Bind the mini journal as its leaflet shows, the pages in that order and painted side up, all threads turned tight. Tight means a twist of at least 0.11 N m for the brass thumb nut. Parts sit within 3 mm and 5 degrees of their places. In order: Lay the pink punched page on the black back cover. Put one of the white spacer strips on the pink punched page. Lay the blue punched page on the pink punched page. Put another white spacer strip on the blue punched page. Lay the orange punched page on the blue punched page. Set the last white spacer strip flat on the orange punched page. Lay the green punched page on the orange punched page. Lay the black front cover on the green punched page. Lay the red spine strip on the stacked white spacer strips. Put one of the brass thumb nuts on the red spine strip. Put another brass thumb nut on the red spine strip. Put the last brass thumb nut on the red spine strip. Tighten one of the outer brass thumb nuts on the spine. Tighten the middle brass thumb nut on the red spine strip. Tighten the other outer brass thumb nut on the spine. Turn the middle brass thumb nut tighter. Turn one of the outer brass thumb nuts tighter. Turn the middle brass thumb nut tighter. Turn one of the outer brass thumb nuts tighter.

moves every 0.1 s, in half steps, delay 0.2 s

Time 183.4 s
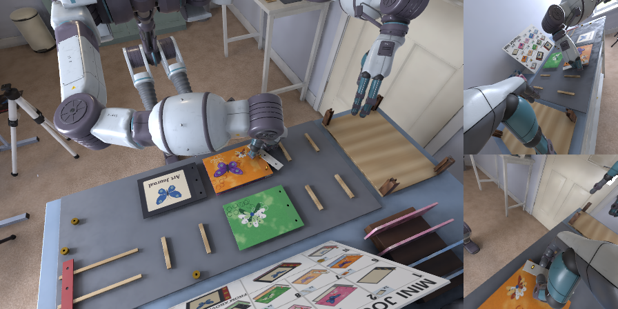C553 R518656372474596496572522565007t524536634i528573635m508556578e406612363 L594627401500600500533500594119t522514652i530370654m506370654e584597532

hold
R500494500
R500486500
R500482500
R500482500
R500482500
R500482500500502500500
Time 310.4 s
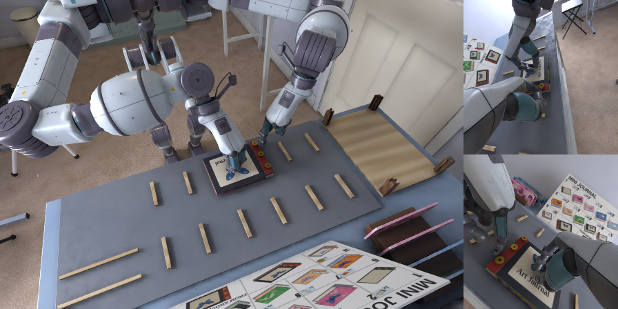C553 R496649358501600500550500413000t521548652i533569654m508568653e369612357 L535645385520596522564471571000t544404617i540364650m508450580e581607493

L474502495
L474502502i500499500e501494498
L473504511
L478504519
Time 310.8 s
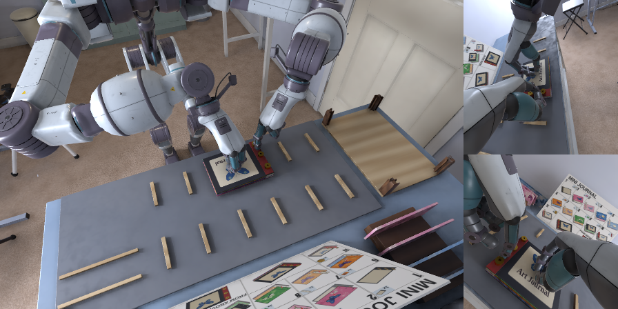C553 R496649358501600500550500413000t521548652i533569654m508568653e369612357 L530645383520596522563470571000t544404617i537365650m508450580e580608489

L487504527
L499504531i504504501
L509504530i503506502
L517504525i502507502
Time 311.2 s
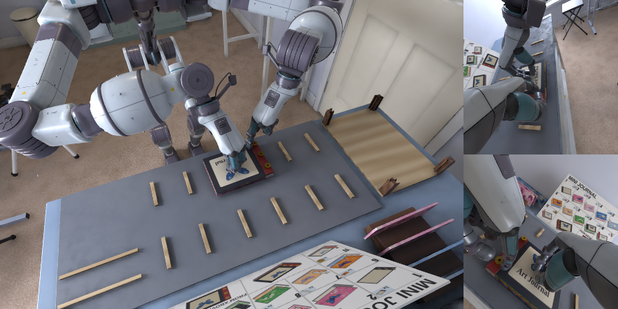C553 R496649358501600500550500413000t521548652i533569654m508568653e369612357 L526645387520596521563471572000t544404617i540359648m508450580e580607491

L524504518i500503501
L528504509i499500500
L530502498i498499500
L530502491
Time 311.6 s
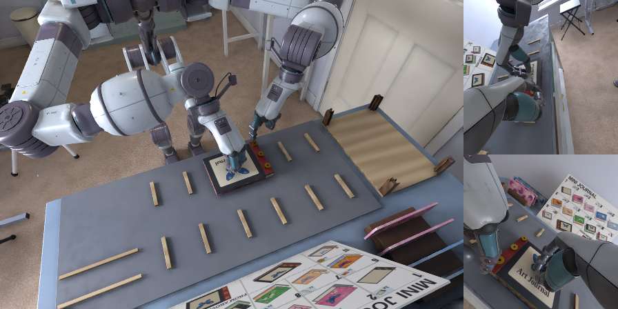C553 R496649358501600500550499413000t521548652i533569654m508568653e369612357 L529645392520596521564471571000t544404617i542365650m508450580e582607497

L525504483
L522504478
L513504473
L507502468
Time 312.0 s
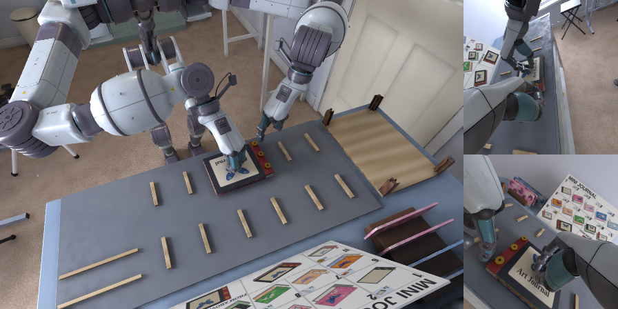C553 R496649358501600500550499413000t521548652i533569654m508568653e369612357 L535645390520596521564471571000t544404617i540364650m508450580e582607498

L495504468
L487504472
L480504480e496496478
L477502485
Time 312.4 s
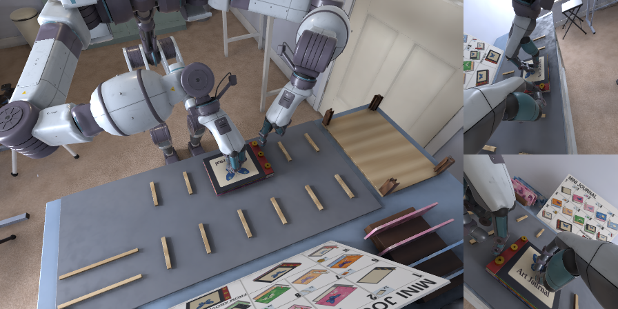C553 R496649358501600500550500413000t521548652i533569654m508568653e369612357 L535645385520596522564471571000t544404617i540364650m508450580e581607493

L476502493i500499500
L474504502
L475504512
L478504519
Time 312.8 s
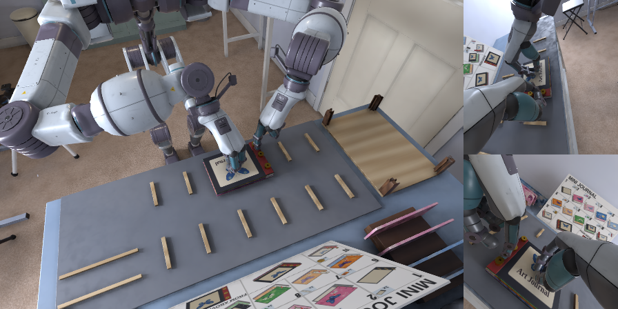C553 R496649358501600500550500413000t521548652i533569654m508568653e370612357 L530645383520596522564470571000t544404617i538365650m508450580e580607489

L487504527
L497504529i504504501
L509504530i503505502
L518502524i501506502
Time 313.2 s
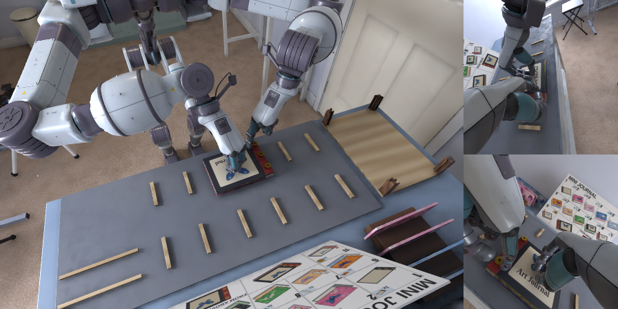C553 R496649358501600500550500413000t521548652i534569654m508568653e369612357 L526645387520596521563471572000t544404617i540359648m508450580e580607491

L525502517i500503501
L528504509i499501500
L529504500i498499500
L529504493
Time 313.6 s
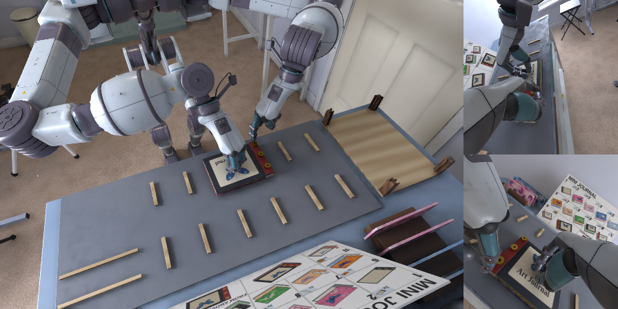C553 R496649358501600500550499413000t521548652i533569654m508568653e369612357 L529645392520596521564471571000t544404617i542365650m508450580e582607497

L527502484
L523504477
L513502470e497496479
L506504470
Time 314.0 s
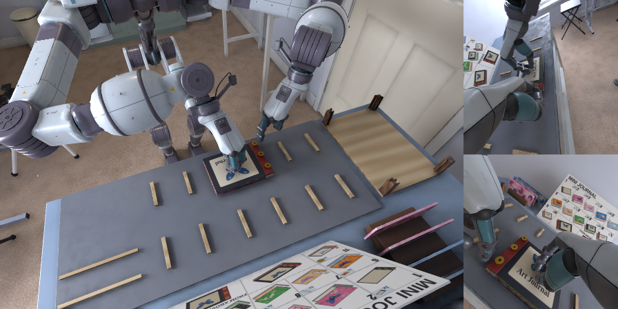C553 R496649358501600500550499413000t521548652i533569654m508568653e369612357 L535645391520596521564471571000t544404617i540364650m508450580e582607498

L502502479
hold
L502502497
hold
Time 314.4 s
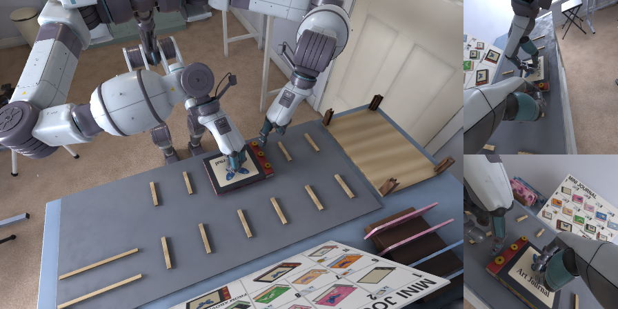C553 R496649358501600500550500413000t521548652i533569654m508568653e370612357 L536645386520596522564470571000t544404617i540364650m508450580e581607494

L501504496
L496504488
L490502479
L481502478
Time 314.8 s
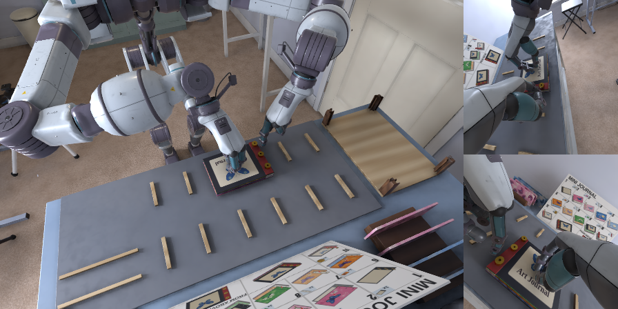C553 R496649358501600500550499413000t521548652i533569654m508568653e370612357 L536645386520596522564471571000t544404617i540364650m508450580e581607494

L475504483
L473504494
L474504502
L475504512i502499499
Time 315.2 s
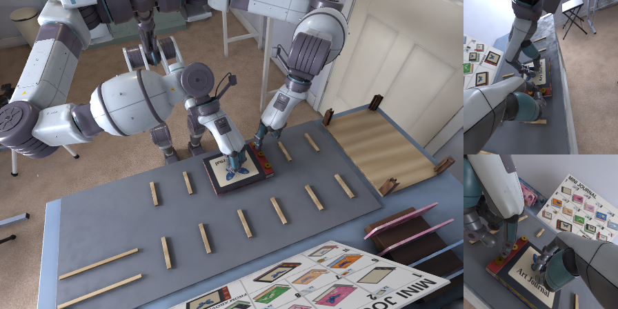C553 R496649358501600500550500413000t521548652i533569654m508568653e370612357 L531645383520596522564470571000t544404617i539364650m508450580e580607489

L480504520
L487502527
L497502529i504504502
L510504528i503505502
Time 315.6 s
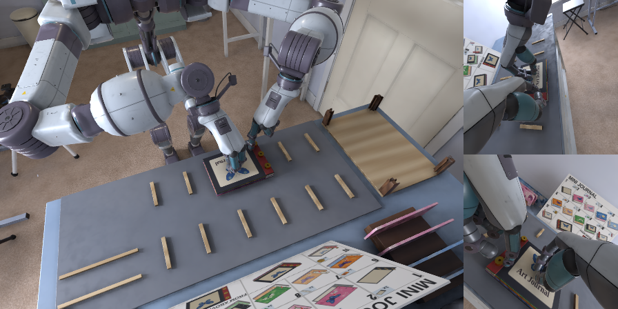C553 R496649358501600500550500413000t521548652i533569654m508568653e370612357 L526645385520596521563471572000t544404617i538359647m508450580e580608490

L518504524i501505502
L522504517i499503501e507490526
L528504509i498501501
L532502499i498500500
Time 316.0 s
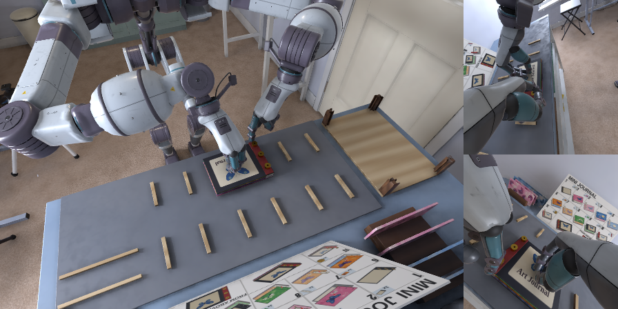C553 R496649358501600500550499413000t521548652i533569654m508568653e369612357 L528645391520596521564471571000t544404617i542364649m508450580e581608496

L530502491
L525504483
L520504477
L513504473
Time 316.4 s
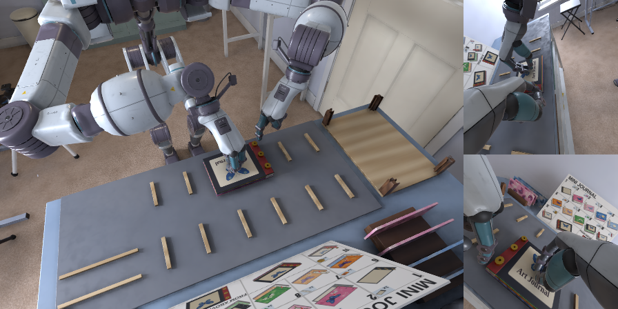C553 R496649358501600500550499413000t521548652i533569654m508568653e369612357 L534645392520596521564471571000t544404617i540365650m508450580e582606499

L507502468
L497502469
L487502472
L481504478
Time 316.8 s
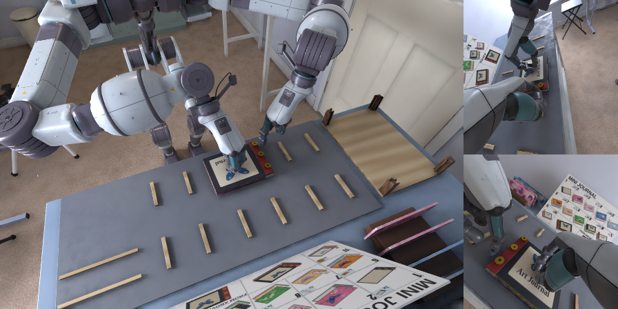C553 R496649358501600500550499413000t521548652i533569654m508568653e370612357 L536645386520596522564471571000t544404617i540364650m508450580e581607495

L477504485
L476502493
L474502502
L473504511i502498500e501496503
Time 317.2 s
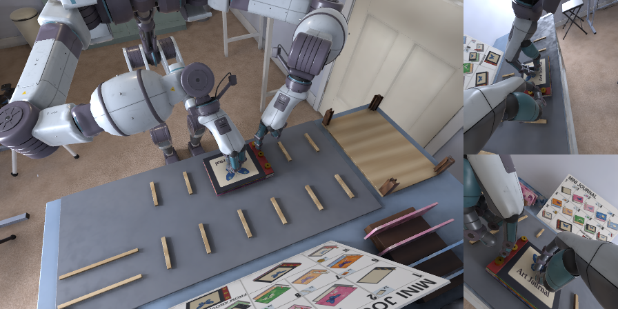C553 R496649358501600500550500413000t521548652i533569654m508568653e370612357 L531645383520596522564470571000t544404617i539365650m508450580e580608489

L478504519e504494512
L487502527
L496504531i504503501
L509504530i503504502
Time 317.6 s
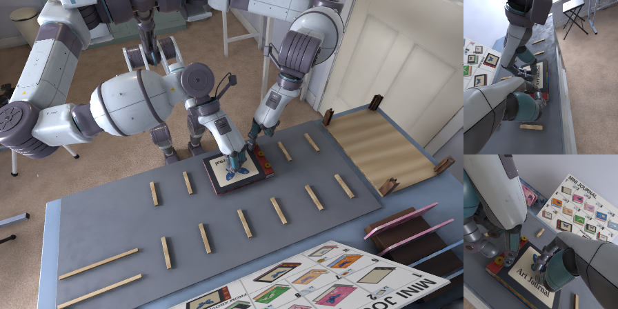C553 R496649358501600500550500413000t521548652i533569654m508568653e370612357 L526645385520596521563471572000t544404617i538359648m508450580e580607490

L518504524i502505502
L523504515i499503501
L528504509
L531504501
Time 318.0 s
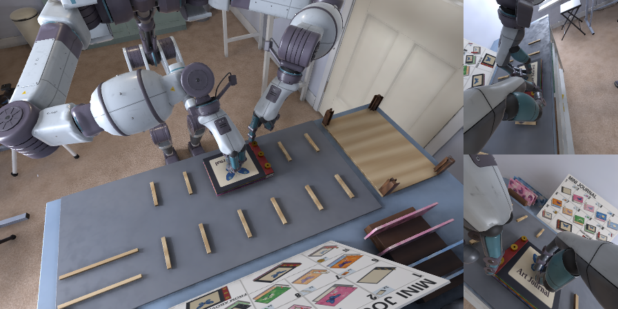C553 R496649358501600500550499413000t521548652i533569654m508568653e369612357 L528645391520596521564471571000t544404617i542363650m508450580e581607496

L530504494
L525504483
L521502476
L512502472
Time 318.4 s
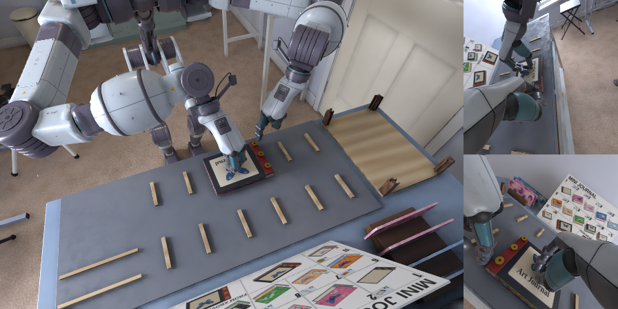C553 R496649358501600500550499413000t521548652i533569654m508568653e369612357 L534645392520596521564471571000t544404617i541364650m508450580e582607499

L506504470
L496504471
L488504471e494496472
L481502478
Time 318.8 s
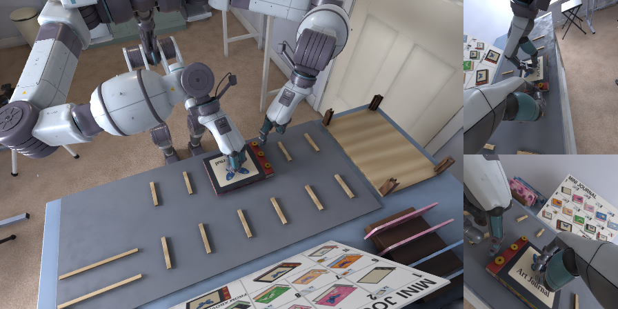C553 R496649358501600500550499413000t521548652i533569654m508568653e370612357 L536645386520596522564471571000t544404617i541364650m508450580e581607495

L477502485
L473504494i500496498
L473504501i500498499
L475504512
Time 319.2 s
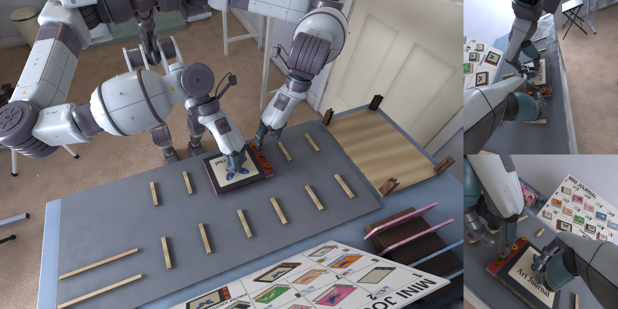C553 R496649358501600500550500413000t521548652i533569654m508568653e370612357 L531645383520596522564470571000t544404617i539366651m508450580e580607490

L478504519i504497499
L487504527
L497502529i504504502
L509502530i503505502
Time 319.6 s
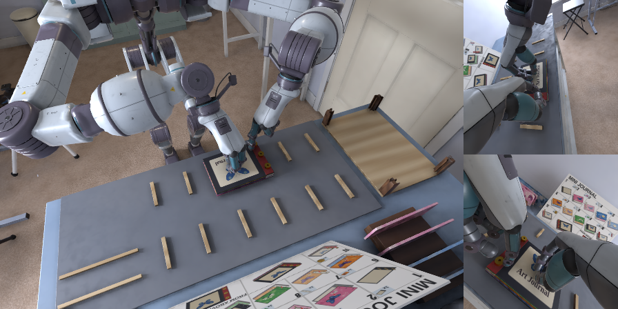C553 R496649358501600500550500413000t521548652i533569654m508568653e370612357 L526645385520596521563471572000t544404617i538359648m508450580e580607490

L518504524i501506502
L524504518i499503501
L527502511i498501500
L529502500i498499500
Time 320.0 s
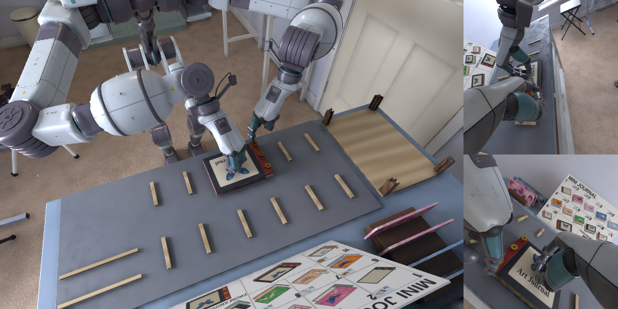C553 R496649358501600500550499413000t521548652i533569654m508568653e369612357 L528645391520596521564471571000t544404617i542364650m508450580e581607496

L530504491i499499500
L525504483
L523504477
L514502471e497494479
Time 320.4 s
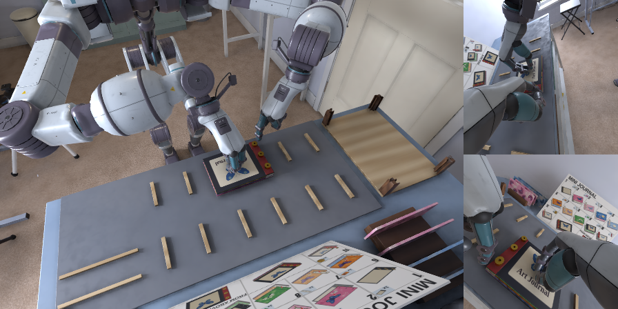C553 R496649358501600500550499413000t521548652i533569654m508568653e369612357 L534645392520596521564471571000t544404617i540364650m508450580e582607499

L506502470
L500502478
hold
hold
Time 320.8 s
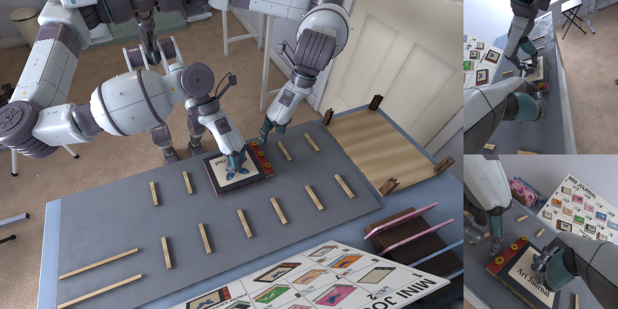C553 R496649358501600500550500413000t521548652i533569654m508568653e370612357 L536645387520596522564471571000t544404617i540364650m508450580e581606495

hold
L494504487
L488504478
L481504478
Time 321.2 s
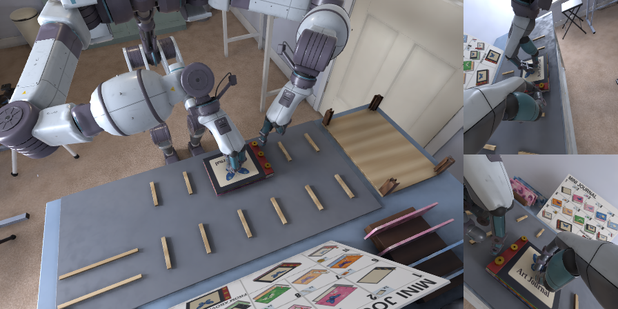C553 R496649358501600500550499413000t521548652i533569654m508568653e370612357 L536645386520596522564471571000t544404617i540364650m508450580e581606494

L477504485
L474504495
L473504504
L475504512i502499499
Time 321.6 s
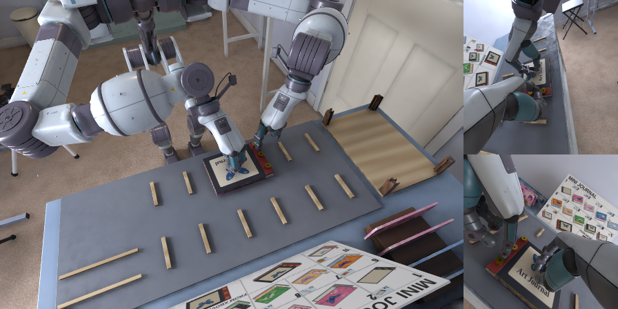C553 R496649358501600500550500413000t521548652i533569654m508568653e370612357 L531645383520596522564470571000t544404617i539364650m508450580e580607489

L480504520
L487504527
L499502531i504505502
L510502528i503505502
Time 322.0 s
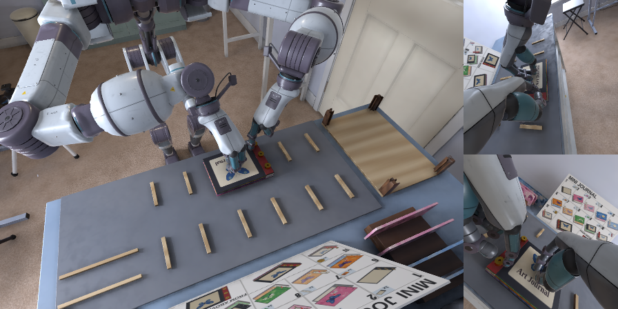C553 R496649358501600500550500413000t521548652i533569654m508568653e370612357 L526645385520596521563471572000t544404617i538359647m508450580e580608490

L519504522i501505502
L523504515i500503501
L528504509i498501501
L529504500
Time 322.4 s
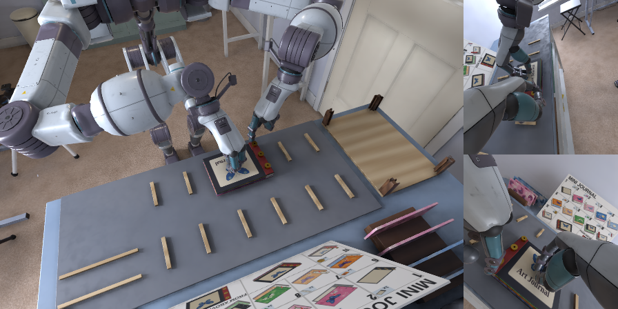C553 R496649358501600500550499413000t521548652i533569654m508568653e369612357 L528645391520596521564471571000t544404617i542364649m508450580e581607496

L530504491i499499500e503490507
L527502482e501492496
L521502476
L512504472
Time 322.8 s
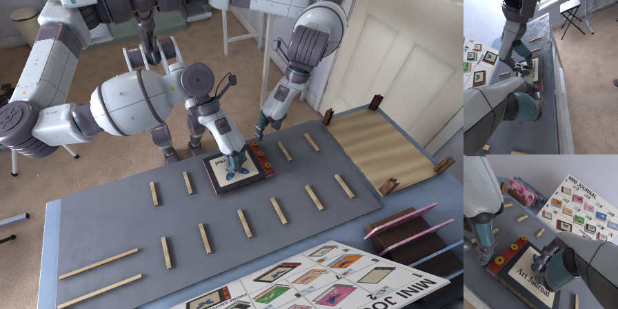C553 R496649358501600500550499413000t521548652i533569654m508568653e369612357 L534645391520596521564471571000t544404617i540364650m508450580e582606499

L506502470
L494502470
L487502472
L481504478
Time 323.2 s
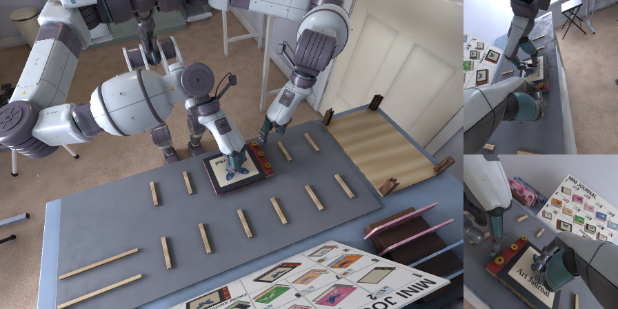C553 R496649358501600500550500413000t521548652i533569654m508568653e369612357 L536645386520596522564471571000t544404617i540364650m508450580e581607495

L477504485
L474504495
L473504504
L475504512i502498499
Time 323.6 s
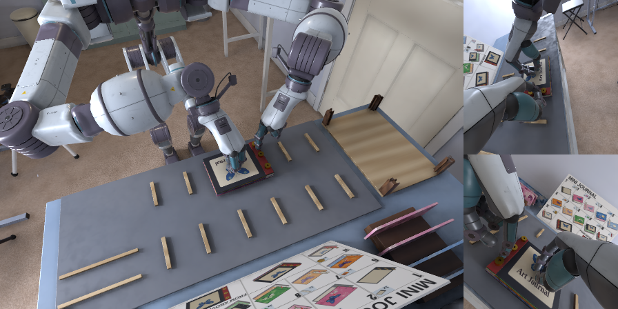C553 R496649358501600500550500413000t521548652i533569654m508568653e370612357 L531645383520596522564471571000t544404617i539365650m508450580e580608489

L480504520
L487504527
L496504531i504505502
L509504530i504506502
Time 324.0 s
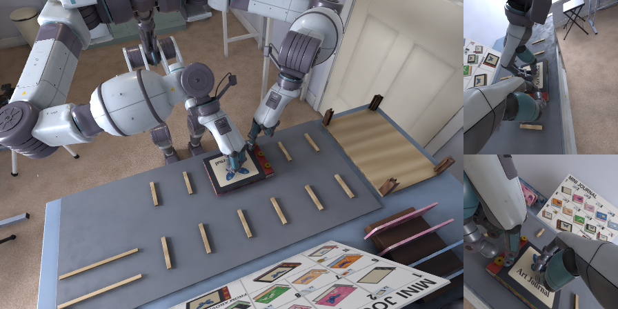C553 R496649358501600500550500413000t521548652i533569654m508568653e370612357 L526645385520596521563471572000t544404617i537358647m508450580e580608490

L519502525i501506502e507490529
L525504517i500503501e507488526
L528504509i498500500
L530504498
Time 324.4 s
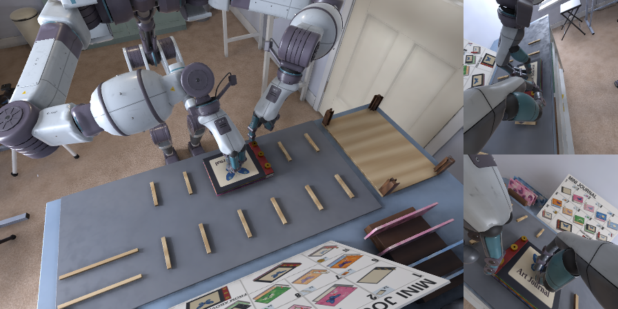C553 R496649358501600500550499413000t521548652i533569654m508568653e369612357 L528645392520596521564471571000t544404617i542365649m508450580e581607496

L530502491
L525502483
L520504477
L512504472
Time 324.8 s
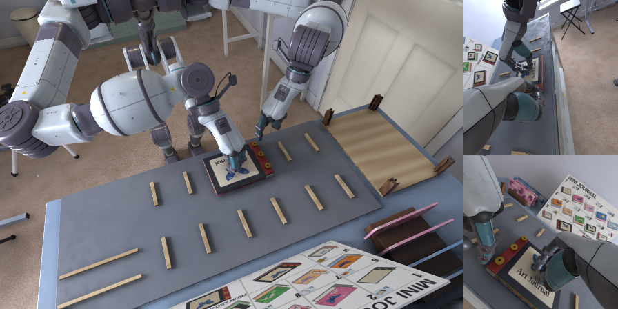C553 R496649358501600500550499413000t521548652i533569654m508568653e369612357 L534645392520596521564471571000t544404617i540364649m508450580e582606499

L506502470
L502502479
hold
L502504497
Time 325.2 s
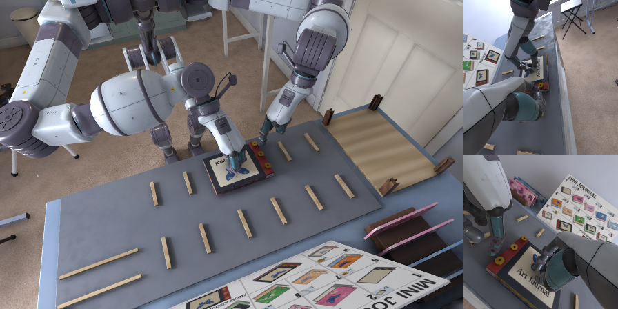C553 R496649358501600500550499413000t521548652i533569654m508568653e369612357 L536645386520596522564471571000t544404617i540364649m508450580e581607495

hold
L503504495
L509502487
L513502477
L516502465
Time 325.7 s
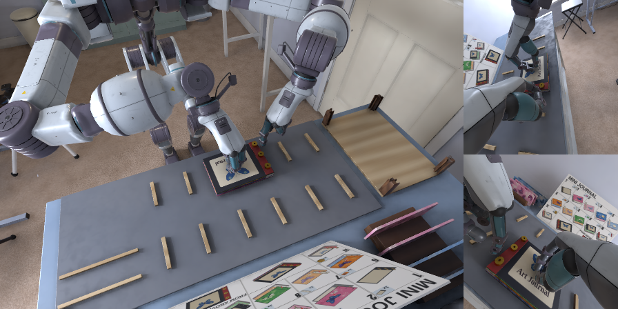C553 R496649358501600500550499413000t521548652i533569654m508568653e369612357 L536645386520596522564471571000t544404617i540364649m508450580e581607494

L517504456
L515502455
L509502461
L498502467e493496474
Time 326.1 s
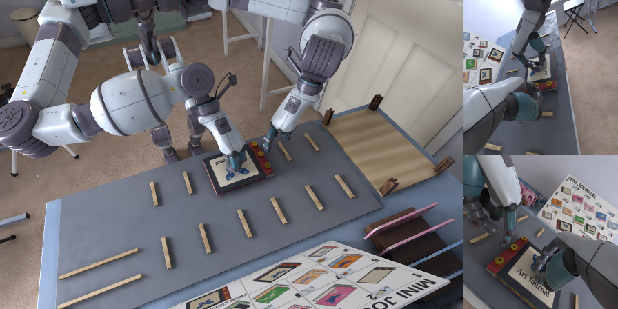C553 R496649358501600500550499413000t521548652i533569654m508568653e369612357 L539645379520596522564471571000t544404617i540364649m508450580e580608489

L487504472e493496474
L478504478e493500478
L473504487e494502484
L472504498
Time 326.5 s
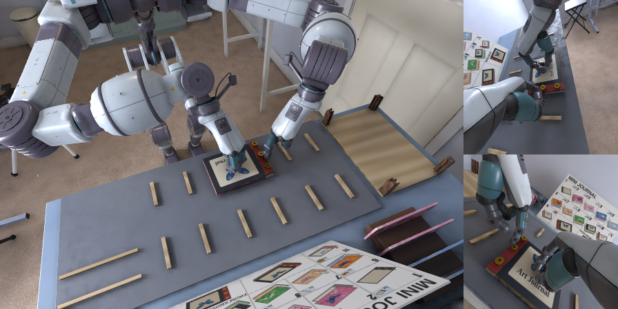C553 R496649358501600500550499413000t521548652i533569654m508568653e370612357 L538645373520596522564470571000t544404617i540364649m508450580e578607483

L472504510
L477504521i503499500
L484504528i504501501
L496504531i504504502
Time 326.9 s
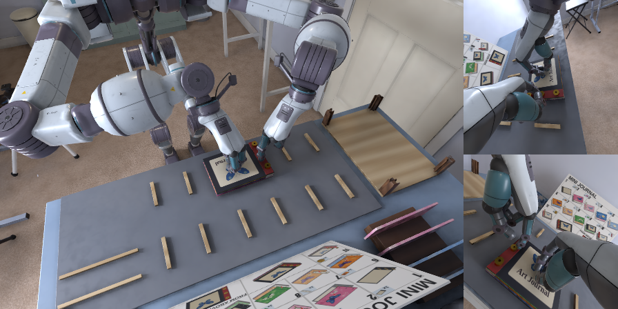C553 R496649358501600500550500413000t521548652i533569654m508568653e369612357 L532645373520596521563471572000t544404617i536361648m508450580e577608481

L509504533i503507503
L521504526
L527504518i500504502
L532504507i499501500
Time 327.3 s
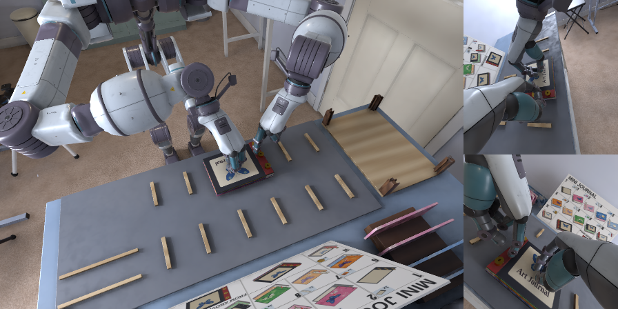C553 R496649358501600500550499413000t521548652i533569654m508568653e369612357 L531645380520596521564471571000t544404617i542363650m508450580e579608486

L534504496i498499499
L530502484
L525502476
L515504469e496494478
